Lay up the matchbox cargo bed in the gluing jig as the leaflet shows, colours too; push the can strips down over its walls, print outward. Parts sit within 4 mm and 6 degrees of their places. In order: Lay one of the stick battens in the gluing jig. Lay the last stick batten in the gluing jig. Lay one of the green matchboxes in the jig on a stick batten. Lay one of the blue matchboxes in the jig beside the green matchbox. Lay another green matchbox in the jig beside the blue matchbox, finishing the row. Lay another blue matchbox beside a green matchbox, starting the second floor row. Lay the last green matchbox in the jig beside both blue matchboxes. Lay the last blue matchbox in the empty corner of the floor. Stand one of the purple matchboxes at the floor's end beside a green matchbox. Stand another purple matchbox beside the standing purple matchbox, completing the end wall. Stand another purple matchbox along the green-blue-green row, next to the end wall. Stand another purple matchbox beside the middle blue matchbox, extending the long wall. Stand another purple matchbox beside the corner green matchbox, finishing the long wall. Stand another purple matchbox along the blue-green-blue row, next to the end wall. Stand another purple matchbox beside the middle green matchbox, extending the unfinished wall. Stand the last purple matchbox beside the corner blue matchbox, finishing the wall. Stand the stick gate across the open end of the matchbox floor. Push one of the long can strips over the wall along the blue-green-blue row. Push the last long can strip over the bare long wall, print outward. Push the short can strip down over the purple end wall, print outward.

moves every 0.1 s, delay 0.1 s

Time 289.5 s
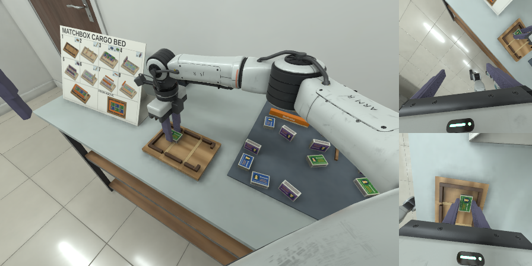C548 R480623359500600500551500586036e546547325 L408557307500600500593500537128e386502237 E478548

hold
hold
hold
R500495500
R500486500
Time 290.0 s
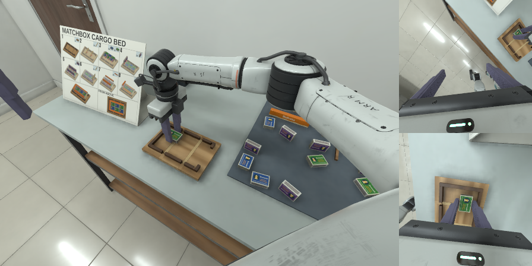C548 R480623359500600500551500586041e546547325 L408557307500600500593500537128e386502236 E478548

R506478497
R515472491500499500500
R526477485500498500500
R538489478500497500500
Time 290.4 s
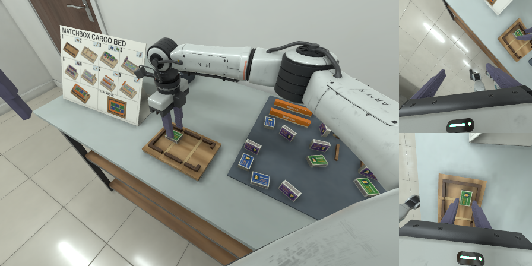C548 R483615357500600500551500586041e551543326 L408557307500600500593500537128e386502236 E478548

R544498474499496500508e552495499
R546501472499496499500
R546501472499496499500
R546501472499496499500
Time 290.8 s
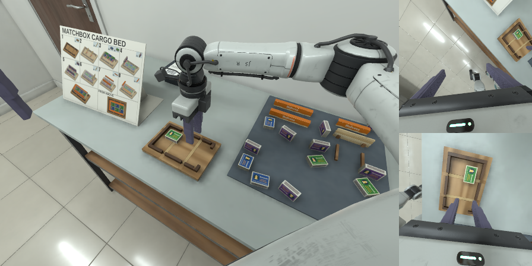C548 R498612348499600501547500588041e573540325 L408557307500600500593500537128e385502236 E478548

R546501472499496500500
R546501472499496500500
R546501472499496499500
R547501473498496499500
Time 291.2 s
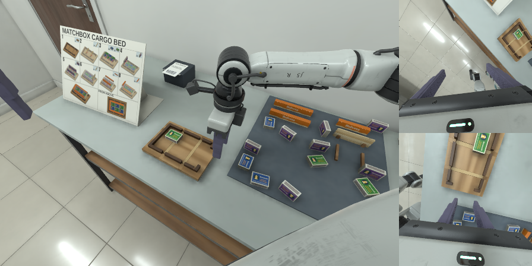C548 R521612334499600501541499591049e595540318 L408557307500600500593500537128e385502236 E478548

R546501473498496499500
R545502473499496499500
R538509477499497499500
R527521484499498499500
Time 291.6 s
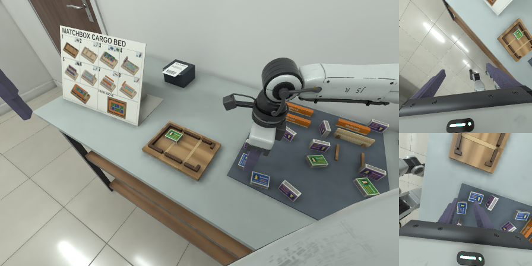C548 R541612322499600501535500594049e614539304 L408557307500600500593500537128e385502236 E478548

R514526492
R505523497
R501516499500500500500
R500507500
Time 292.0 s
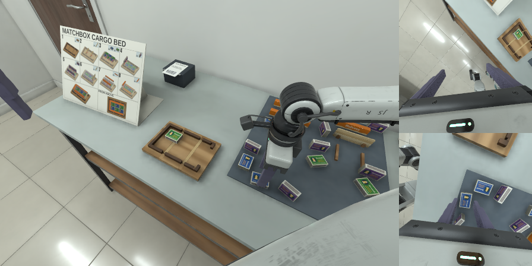C548 R549622317500600500533500594049e620541298 L408557307500600500593500537128e385502236 E478548

hold
hold
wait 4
R500504500
R500507500
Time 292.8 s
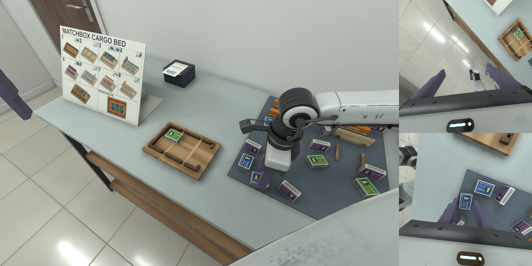C548 R549624317500600500533500594049e620541298 L408557307500600500593500537128e386502236 E478548

R500508500
R499507500
hold
R500501500
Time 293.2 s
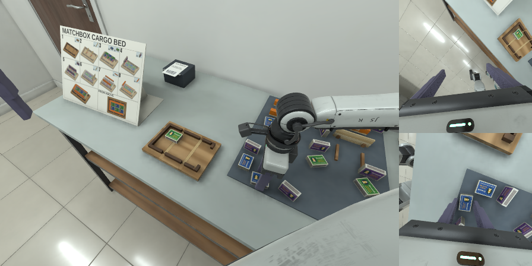C548 R549626317500600500533500594049e619542299 L408557307500600500593500537128e386502236 E478548

R500500500500500500485
hold
hold
hold
hold
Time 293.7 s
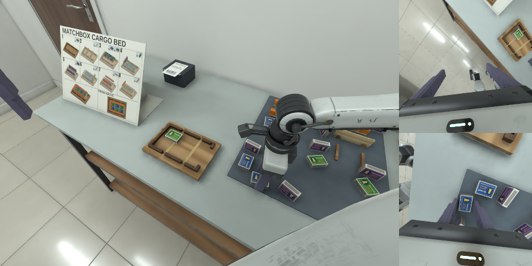C548 R548627317500600500533500594048e619542299 L408557307500600500593500537128e386502236 E478548

hold
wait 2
R500491500
R500480500
R499470501
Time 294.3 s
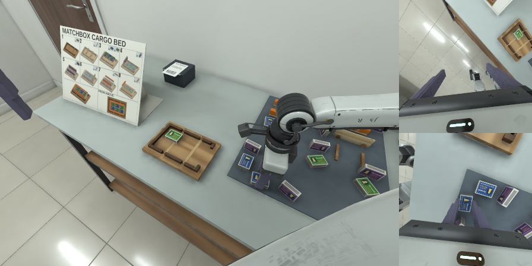C548 R548625317500600500533500594036e619542299 L408557307500600500593500537128e386502236 E478548

R494465504e498490504
R481472512500502500500e484492518
R467483520500503500500e472496530
R458493525500504500500
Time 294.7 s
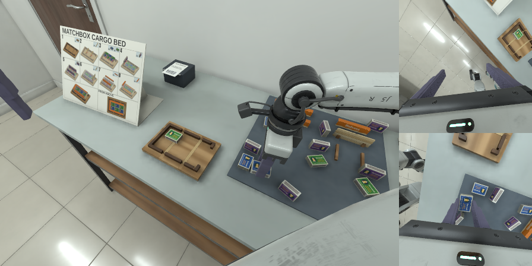C548 R544612320500600500534500594036e617538302 L408557307500600500593500537128e385502237 E478548

R455498526500505500500
R455499527500505500500
R455500527500505500500
R455501527501505500500
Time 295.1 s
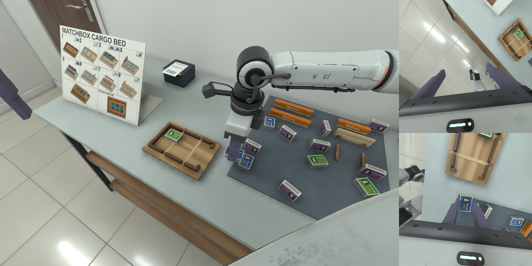C548 R525610331500600500541500591036e599539316 L408556307500600500593500537128e386502236 E478548

R455501527501505501500
R454500528501505501500
R455502527501504501500
R462509524501503501500
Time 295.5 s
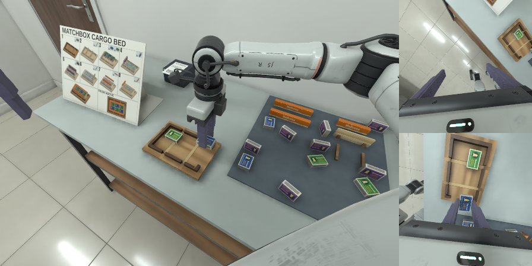C548 R505610343501600499548500588036e577540325 L408556307500600500593500537128e386502236 E478548

R471516519501503501500
R483520511
R494519505
R500511502501500500500
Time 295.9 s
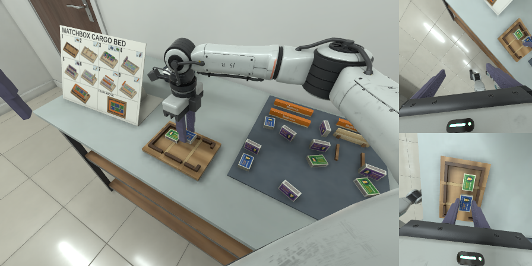C548 R492616351500600499551501586036e563543326 L408557307500600500593500537128e386502236 E478548

R501504500
R500501500
hold
hold
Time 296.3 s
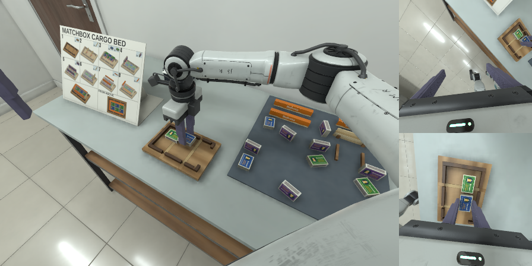C548 R492618352500600500551500586036e562544326 L408557307500600500593500537128e386502236 E478548

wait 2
R500502500
R501505501
R501507501
R500507500
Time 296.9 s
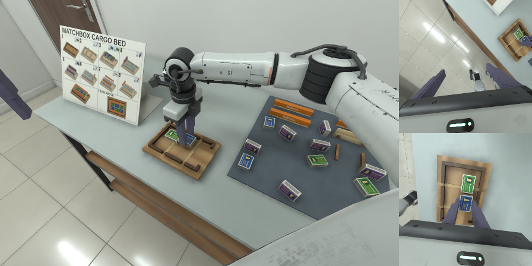C548 R492620352500600500551500586036e562545326 L408557307500600500593500537128e386502236 E478548

R499505500
R498504501
R498503501
R498503501
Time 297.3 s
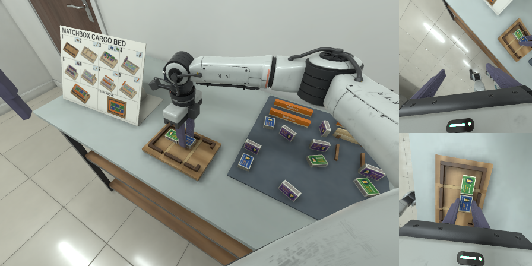C548 R491622352500600500551500586036e561546326 L408557307500600500593500537128e386502236 E478548

R499503501
R500503500
R500502500
hold
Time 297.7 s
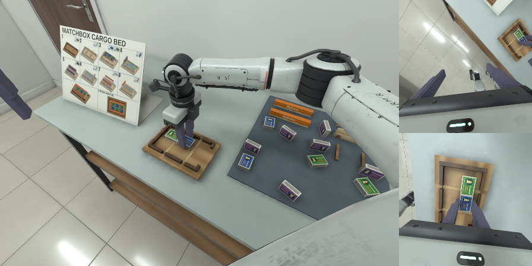C548 R491623352500600500551500586036e561547326 L408557307500600500593500537128e386502237 E478548

hold
R500501500500500500505
hold
hold
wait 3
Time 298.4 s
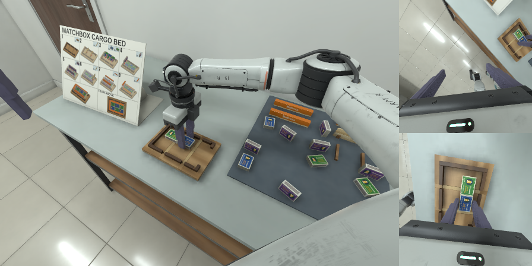C548 R491624352500600500551500586041e561547326 L408557307500600500593500537128e386502236 E478548

R500494500
R500485500
R507477499500499500500
R519473497500497500500
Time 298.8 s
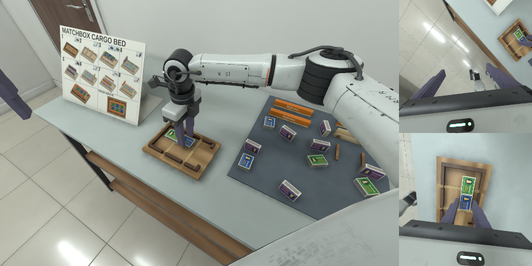C548 R491619352500600500551500586041e561545326 L408557307500600500593500537128e386502236 E478548

R533477495500495500500
R546489493500493500500
R553498492499491500508e552495489
R554501491499491500500e551496485
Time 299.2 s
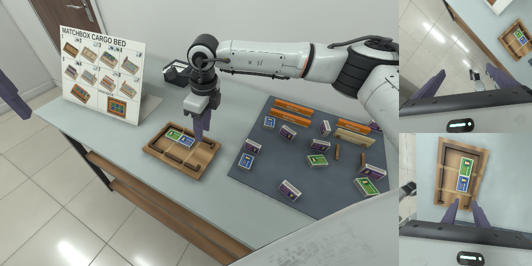C548 R508612350500600501543499590041e576541325 L408557307500600500593500537128e386502236 E478548

R554501491499491500500e550496481
R554501490499491499500
R554500491500491499500
R554500491500491499500
